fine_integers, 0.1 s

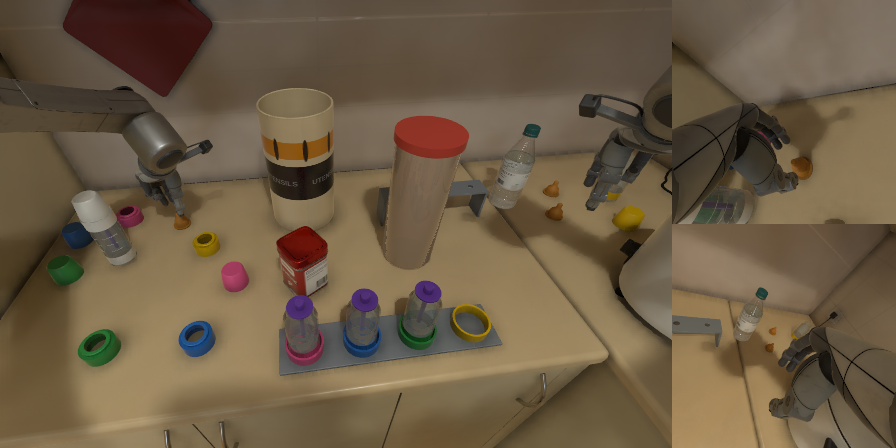R 513 -499 223, 1 0 -100, 71 -71 0, 51, tips 13 17 134, 26 84 135, 7 84 135, -10 44 71. L 786 284 64, 0 0 -100, -76 -64 0, 45, tips 14 -20 134, 25 -81 135, 7 -82 135, -11 -44 71. Base. Head -8 42. Camera 138 -13 546, 73 -10 -67, -14 -99 0
51318,-49894,22281,-29010,-12042,-99,5106,1310,1704,13380,2572,8415,13500,715,8445,13503,-1047,4381,7109,78555,28360,6402,-28478,13241,5,4528,1357,-1997,13386,2542,-8130,13533,715,-8161,13522,-1060,-4369,7145,0,0,0,-1373,7338

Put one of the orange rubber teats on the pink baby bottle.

51364,-49880,22264,-29009,-12041,-92,5071,1307,1699,13380,2572,8421,13487,713,8376,13513,-1044,4372,7068,78634,28568,4296,-28481,13225,-15,4544,1400,-1965,13393,2543,-8145,13536,717,-8176,13526,-1077,-4324,7129,14,11,3,-1350,7315
